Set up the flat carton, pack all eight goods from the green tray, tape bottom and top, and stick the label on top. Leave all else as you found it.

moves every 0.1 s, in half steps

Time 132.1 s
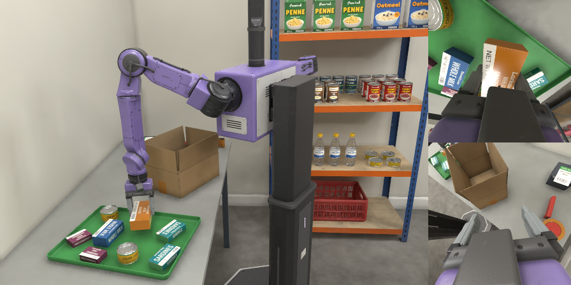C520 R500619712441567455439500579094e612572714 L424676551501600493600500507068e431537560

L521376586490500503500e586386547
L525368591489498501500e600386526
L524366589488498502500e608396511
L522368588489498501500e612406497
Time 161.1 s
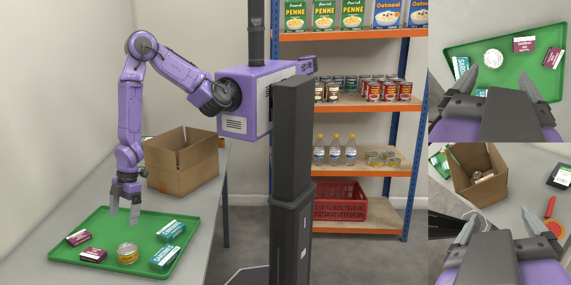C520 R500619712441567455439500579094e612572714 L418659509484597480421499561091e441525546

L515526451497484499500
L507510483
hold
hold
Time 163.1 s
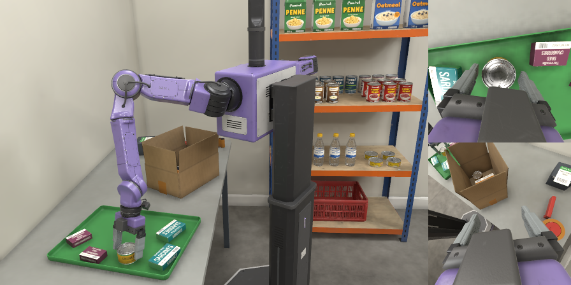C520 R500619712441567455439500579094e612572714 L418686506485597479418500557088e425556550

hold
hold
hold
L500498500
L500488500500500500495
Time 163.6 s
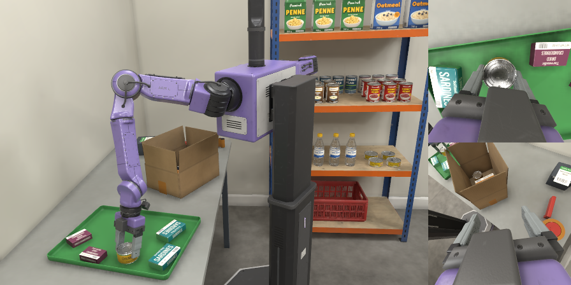C520 R500619712441567455439500579094e612572714 L418686505485597479418500557065e425556550

L500474500
L500452500
L501438502
L503448501
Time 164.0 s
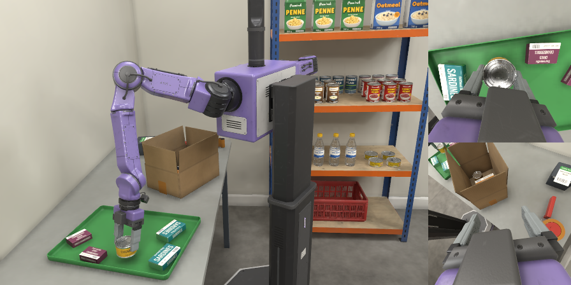C520 R500619712441567455439500579094e612572714 L418678506485597479418500557065e427549549

L502470499
hold
hold
hold
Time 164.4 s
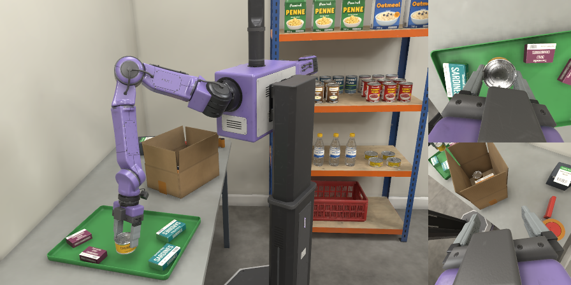C520 R500619712441567455439500579094e612572714 L418676505485597479418500557065e428545548

hold
hold
L494458540502502499500
L485416578504504498500
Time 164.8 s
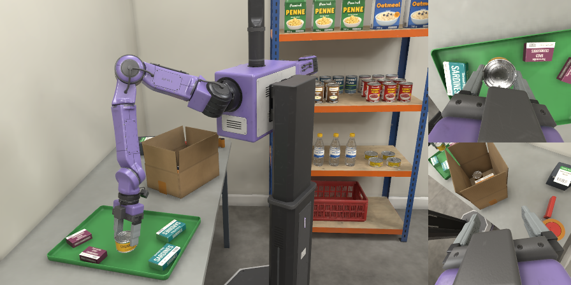C520 R500619712441567455439500579094e612572714 L418673508485597479418500557065e429544549

L478380609504506498500
L479372615503506496500
L482372616503506496500
L483376618504506495500
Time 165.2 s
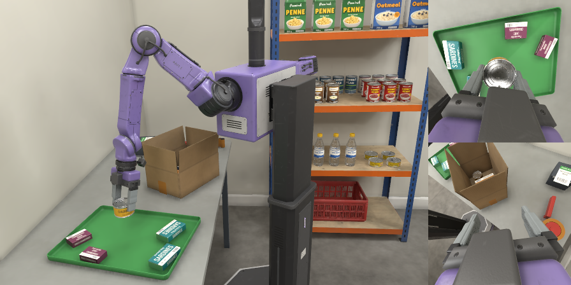C520 R500619712441567455439500579094e612572714 L414652528486597481420500560065e443521551

L488384622504506495500e609416467
L496390629503506494500e597434487
L505396638502506490500e581450512
L514404642501506488500e569460527
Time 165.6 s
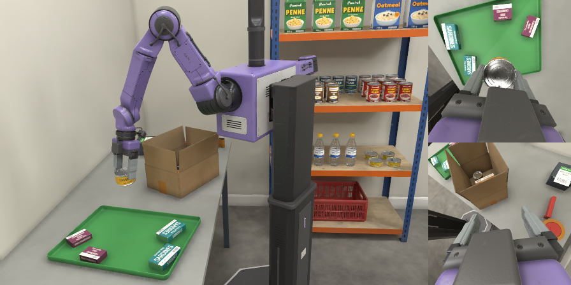C520 R500619712441567455439500579094e612572714 L414633549490598483422503563065e461508549

L525416650500506487500e553472531
L535426651499506485500e538480534
L543436654498506483500e527488542
L548446655496504484500e515494551
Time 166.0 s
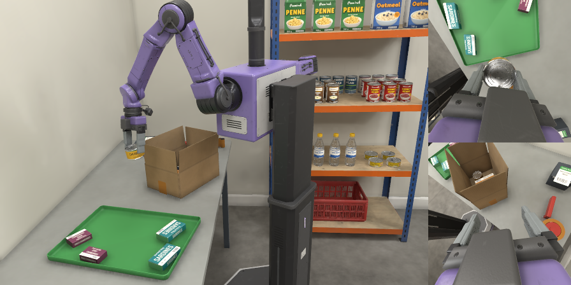C520 R500619712441567455439500579094e612572714 L420621575497598481425510565065e469504555

L556456658497504486500
L561468658497502490500e504502563
L567482657498500496500e510504574
L573500651498496505500e520508589
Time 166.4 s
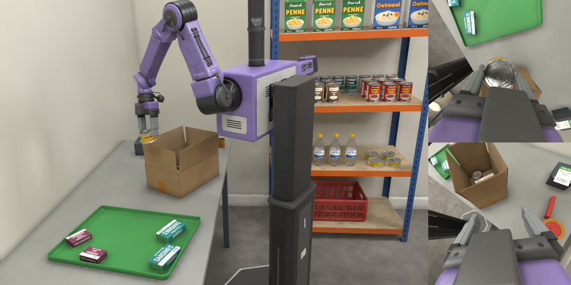C520 R500619712441567455439500579094e612572714 L430616601501598478426515565065e471504566

L579528641500492518500e545512610
L581560627502490529500e561520624
L569600597504490529500e535538622
L552630568503492523500e505558620
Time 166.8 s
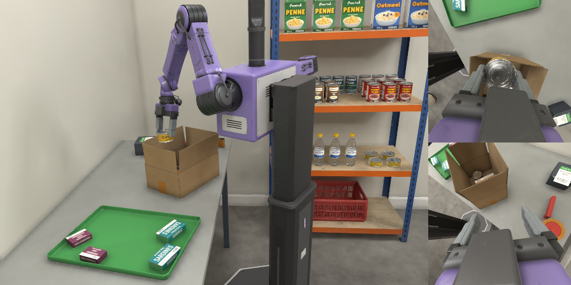C520 R500619712441567455439500579094e612572714 L443627621488597478421504561065e479507586

L528654535e459576606
L509666513503498505500e433594596
L501670502e418608584
L501666497e434616580
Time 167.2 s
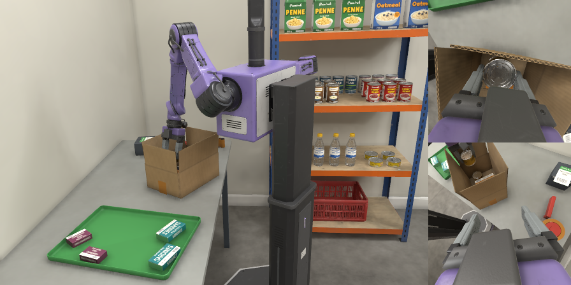C520 R500619712441567455439500579094e612572714 L445655624485596478420501560065e470522604

L504636498e455604565
L504602498e474582545
L503564501e485554526
L502542499
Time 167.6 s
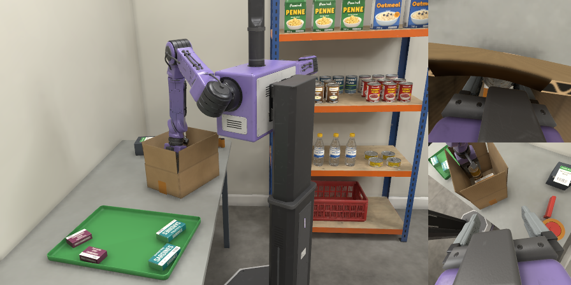C520 R500619712441567455439500579094e612572714 L445672624484596479420500560065e463537613

L500524500
L500516500500500500510
L500508500500500500509
hold
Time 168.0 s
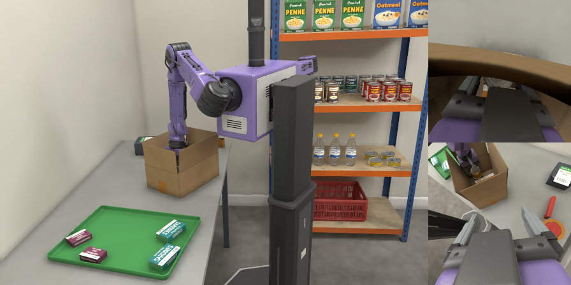C520 R500619712441567455439500579094e612572714 L445675624484597479420500560074e463541615

hold
hold
hold
R497500495 L500444500
R494500492498500501500 L501388502
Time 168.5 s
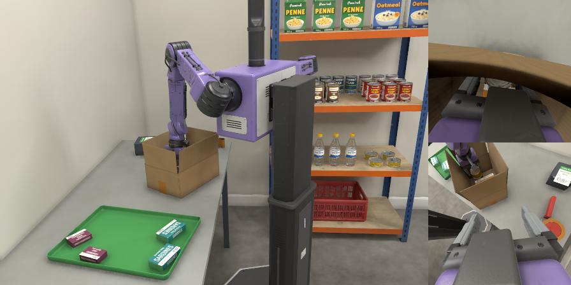C520 R500619712441567455439500579094e612572714 L445671624484597479420500560074e463539614

R493498488 L502340504e509374405
R493498488 L504332500e508380387
R493498488 L501332493500500496500e519390381
R492500489499500503500 L496340480500502491500
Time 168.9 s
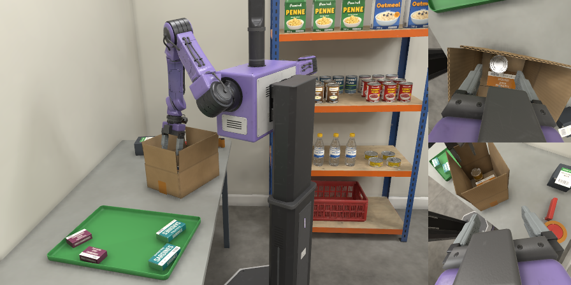C520 R498619710441567454439500579094e612572715 L445642623485597480420500560074e465519597

R492500489 L489368440499508478500
R492500489 L481404397499514464500
R491498487 L475440359501518450500e416498294
R488498486 L470462341502520444508e417528288
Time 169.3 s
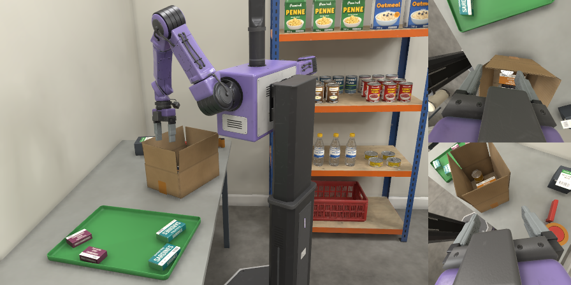C520 R497619708440566454439500579094e611572715 L442626607503598481427515566074e460509569

R488498486 L470474337501522443500e436548298
R491500487498500501500 L472478336501526443500e466554325
R494500489 L477482338501534445500e484556355
R495500491 L481488340501542447500e497548388
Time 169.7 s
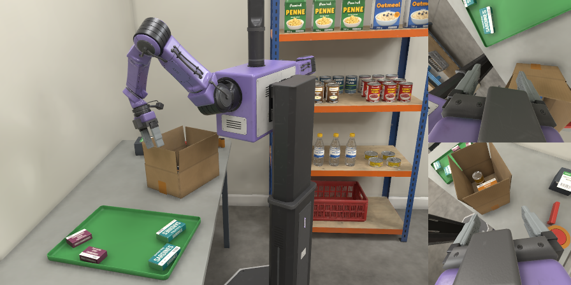C520 R495619706440565454439500579094e610572716 L437622583529594481443533575082e452517536

R493500490 L485502347505554454500e508520442
R492500489 L485514361508562460500e511498487
R490500489499500503500 L489526381511570469500e510486511
R493500490 L495532401513572477500e505488513
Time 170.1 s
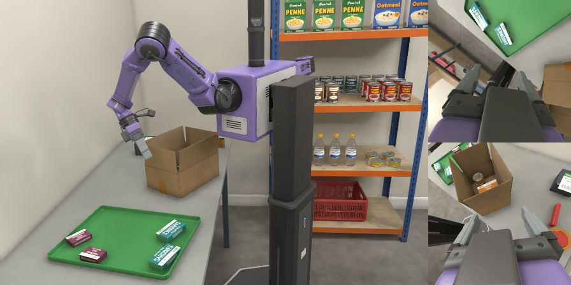C520 R494619704440565453439500579094e609573716 L434625557543586471486538591082e453520529

R493500490 L501540420516574487500e506490511
R494500489 L506546434520574491500e506488511
R493500488498500501500 L507552444522574495500e506490511
R492500489 L507554453523574497500e507490510
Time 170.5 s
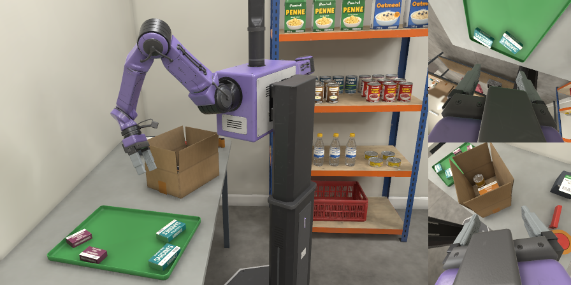C520 R493619702439564453439500579094e609573717 L435633545533587465528526592082e454518530

R492500489 L508556460524574499500e506494506
R492500489 L508554464524574499500e505496502
R493498490 L508554464524572499500e503494505
R492498489499500503500 L510554463524572499500e498494517
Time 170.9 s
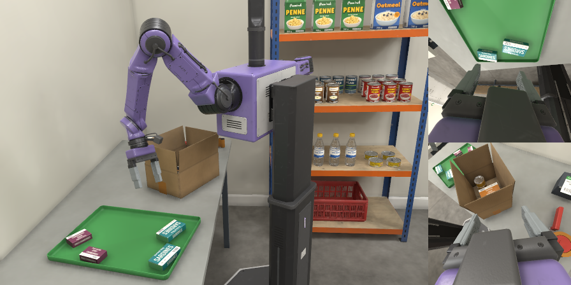C520 R491619700439563453439500579094e608573718 L436642539519592466565513574082e455518531

R492498489 L510554463524572499500e490494528
R492500489 L508554464525574500500e483496536
R492500489 L509554466525572500500e473502544
R492500489498500501500 L509554466524572499500e462512556
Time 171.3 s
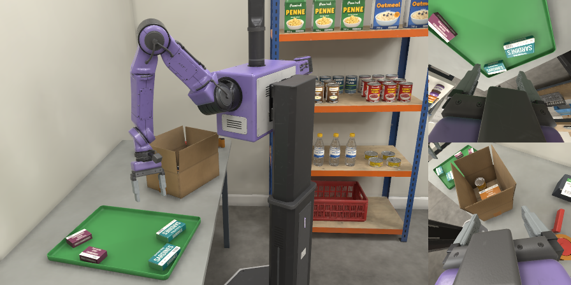C520 R490619698438563452439500579094e607573718 L437651533508596473589505546082e452517536

R492500489 L509550466522570499500e456520553
R493500490 L510548468522568499500e467528502
R493500490 L512548471524566499500e490534435
R492500489 L512548471523564497500e510540395
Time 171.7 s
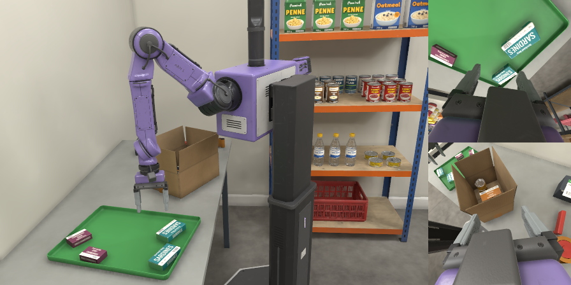C520 R488619697438562452439500579094e606573719 L439660527500599487600500503082e446521538

L508538477518550500500e515534408
R496498493501500502500 L505522484509532500500e510520447
L503508496504514500500e504508478
Le502502492
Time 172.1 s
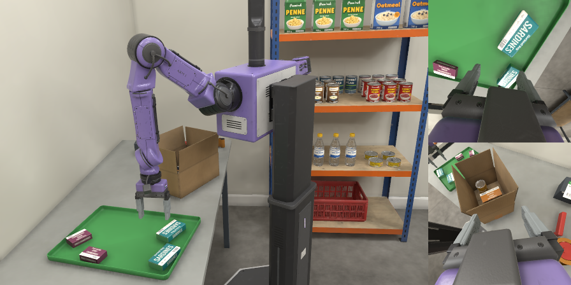C520 R488619695438562452439500579094e605573719 L440665524499600493599500483082e448526527

hold
hold
hold
hold
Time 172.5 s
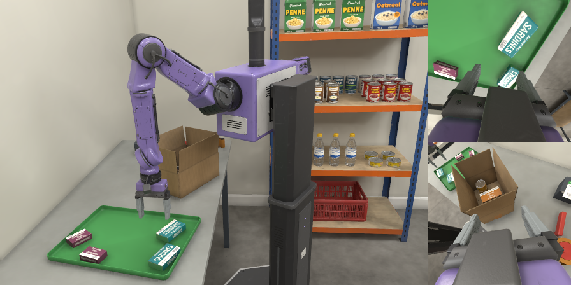C520 R488619695438562452439500579094e605573719 L440664524499600493599500483082e448526526

hold
R501500502
R502500504
R501500502
